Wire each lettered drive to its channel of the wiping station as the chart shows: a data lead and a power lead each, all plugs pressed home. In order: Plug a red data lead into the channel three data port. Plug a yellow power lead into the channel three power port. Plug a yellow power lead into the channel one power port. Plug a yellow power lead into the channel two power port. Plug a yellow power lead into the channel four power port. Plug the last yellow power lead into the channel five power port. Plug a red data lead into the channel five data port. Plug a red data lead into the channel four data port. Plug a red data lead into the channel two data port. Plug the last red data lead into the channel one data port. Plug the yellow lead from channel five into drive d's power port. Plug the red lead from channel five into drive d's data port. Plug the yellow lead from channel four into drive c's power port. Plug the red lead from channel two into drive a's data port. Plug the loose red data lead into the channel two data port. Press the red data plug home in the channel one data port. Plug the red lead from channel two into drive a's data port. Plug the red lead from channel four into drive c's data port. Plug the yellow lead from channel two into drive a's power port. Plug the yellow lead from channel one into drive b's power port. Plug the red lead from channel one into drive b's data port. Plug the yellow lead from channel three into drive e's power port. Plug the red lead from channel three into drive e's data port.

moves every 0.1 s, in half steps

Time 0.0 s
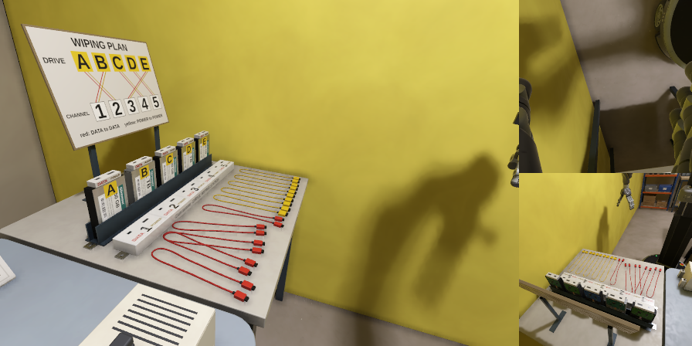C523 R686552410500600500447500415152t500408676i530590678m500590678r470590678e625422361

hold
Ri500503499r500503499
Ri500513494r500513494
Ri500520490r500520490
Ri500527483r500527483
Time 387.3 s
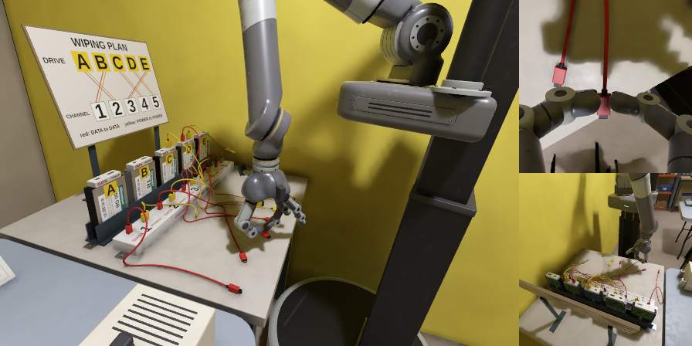C523 R510596385505600503580494560007t500483658i530609669m500513660r470609668e501436420

Rt500509495i500497502m500487493r500496502
hold
R495500498500502500500t500510494i500497502m500486492r500497502
R484502491500506500500i500496502m500485492r500497502
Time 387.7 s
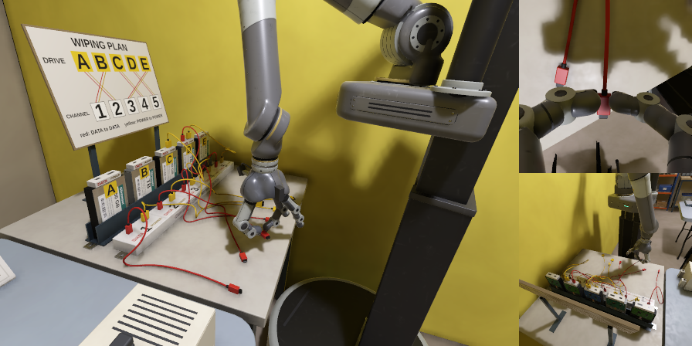C523 R510596385505600503580494559007t500483658i530606671m500513661r470605670e501436420

R467508481500514500500
R448514471500520500500t500511494i500496502m500484491r500496502
R434516463502526499500t500511493i500497502m500483490r500496502
R428516457500528500500t500512493i500496502m500482490r500496502
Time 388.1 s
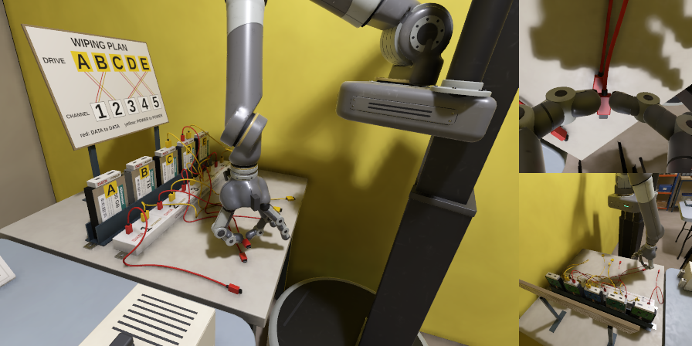C523 R497599377506600503590493544007t500483658i530601673m500514661r470601673e499441419

R428518459500528500500i500496502m500481489r500496502
R433520462500526500500
R450526470499520503500t500513492i500497502m500481488r500497502
R475536486499510503500
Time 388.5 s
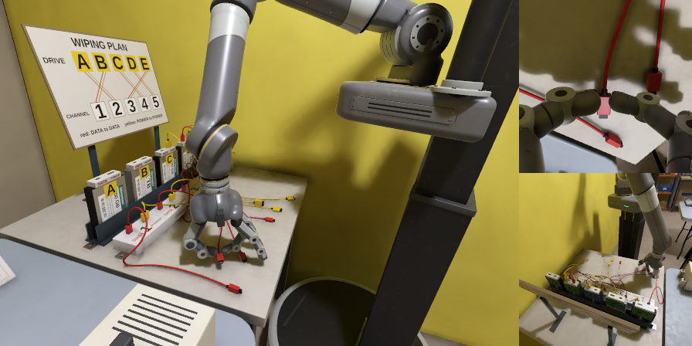C523 R484605370506600502596493528007t500483658i530597675m500513661r470597675e496450418

R492536497
R498526501i500498500r500498501e494524500
R500512500500500500500t500507496i500499500m500490495r500499500
Rt500499500i500501500m500499500r500501500
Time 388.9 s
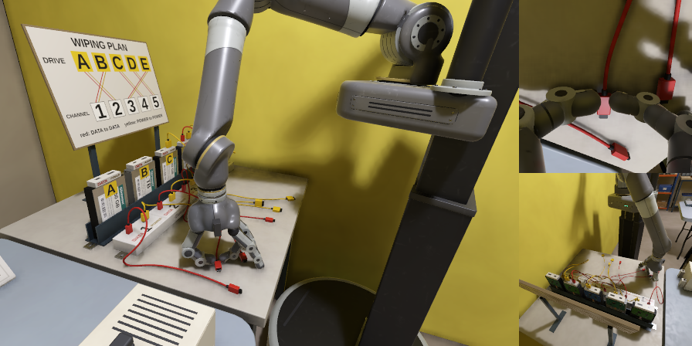C523 R484609370507600502596493527007t500483658i530596675m500513661r470597675e494456418

R500504500t500498500i500500501m500501500
Rt500497500m500503500
Rt500496500i500499500m500505500r500499500
Rt500493500i500504498m500509500r500504498
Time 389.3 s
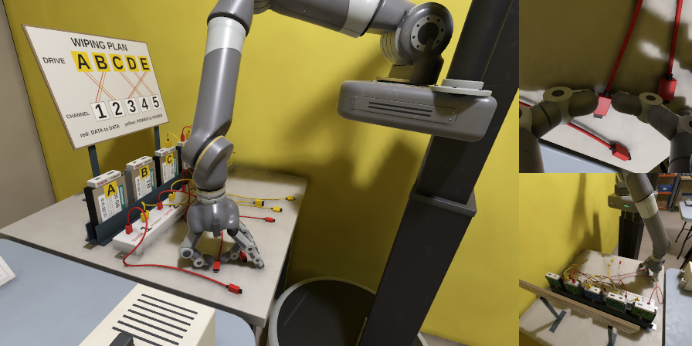C523 R483609370507600502596492527014t500480658i530597676m500517661r470597675e494456418

Rt500495500i500518489r500516490
R503502501i500519488m500504499r500518489
Ri500519487r500519487
Ri500513490r500514489
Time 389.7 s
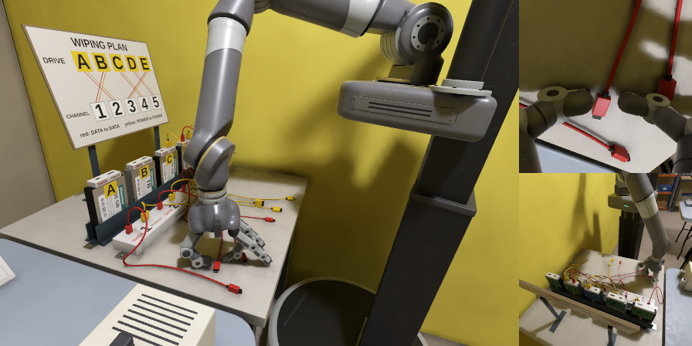C523 R484610370507600502596493527023t500476658i530619662m500522660r470618663e494456418

hold
Ri500503497
Ri500502498
Ri500503497r500501499
Ri500504496
R500494500
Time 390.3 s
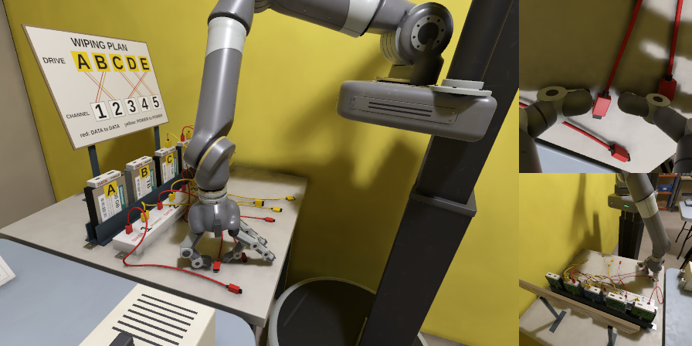C523 R484610370506600502596493527024t500475658i530622660m500522660r470624657e494456418

R500482500
R506468504i500503497
R520456512500498500500
R537454524500494500500t500502499i500503497m500498499r500500501
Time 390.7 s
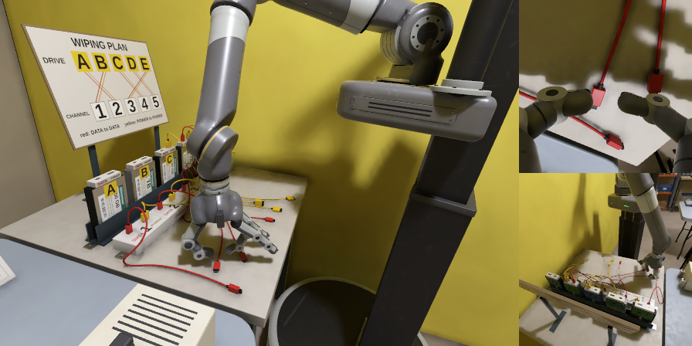C523 R486603371506600502596494528024t500475658i530621660m500522660r470624657e496450419

R558458538500490500500t500503498i500501499m500495498r500497503
R560470539500490500500t500501499i500503497m500498499r500500501
R545480528500494500500t500500501i500505496m500501501r500501499
R524490517t500500501
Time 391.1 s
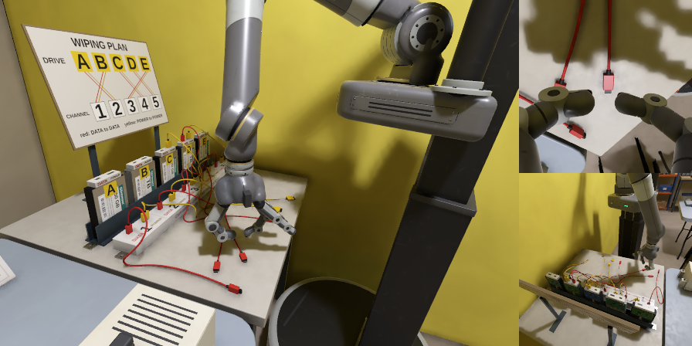C523 R496596378505600502594495534019t500477657i530620661m500519659r470624657e500439421

R508496505501498497500
Ri500501499r500503497
hold
hold
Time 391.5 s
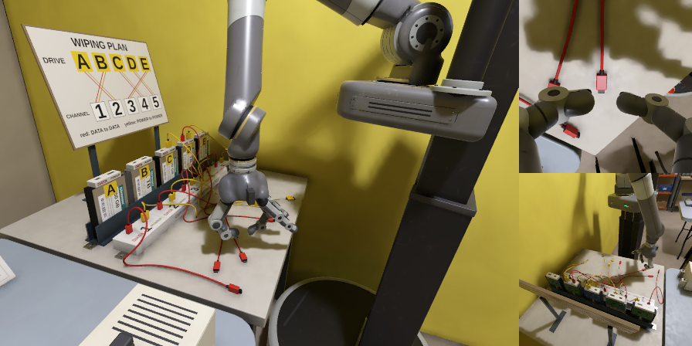C523 R498595379506600502594494535021t500477658i530625657m500521660r470622660e500438421

R500508500
R500518500
R500534500500498500500
R501546502
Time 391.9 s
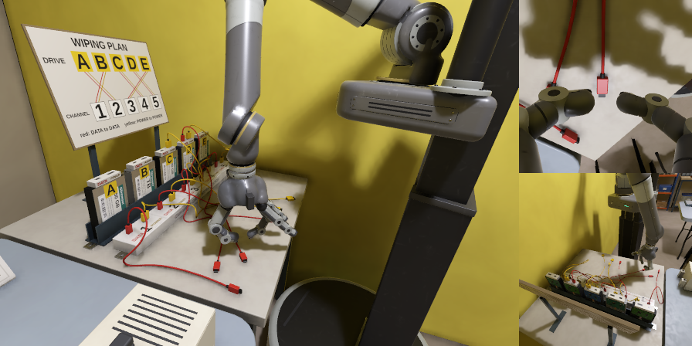C523 R498600379506600502593493535021t500477658i530625657m500521660r470622659e498442420

R501548502500498500500
R498544501
R501532502
R500516500
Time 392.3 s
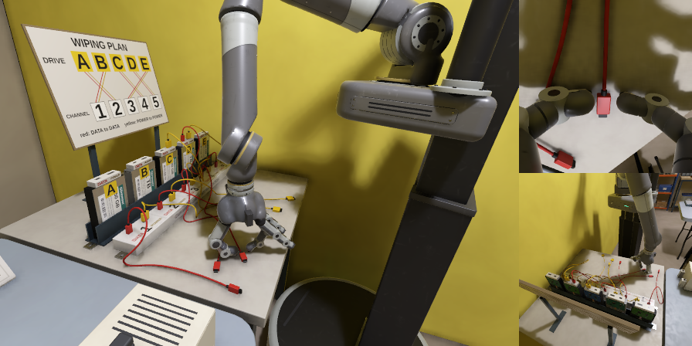C523 R498609379506600502593493536021t500477658i530625657m500521660r470622659e496450417

hold
R500500500
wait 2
R500500500
Rt500504500m500496500r500503497
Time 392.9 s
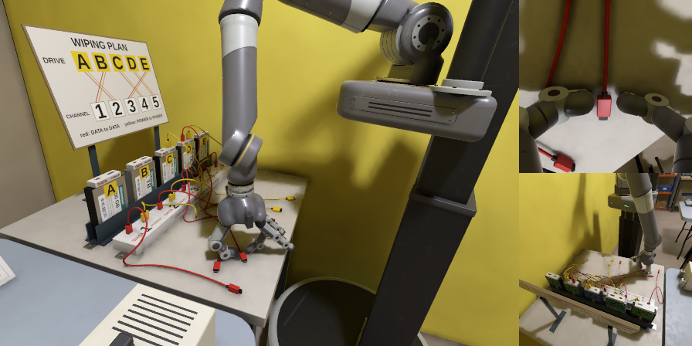C523 R498610379506600502593493536021t500477658i530625657m500521660r470622659e495450417

Rt500505500m500495500
Rm500495500
Rt500504500m500495500r500503497
Rt500503500m500495500
Rt500503500m500495500
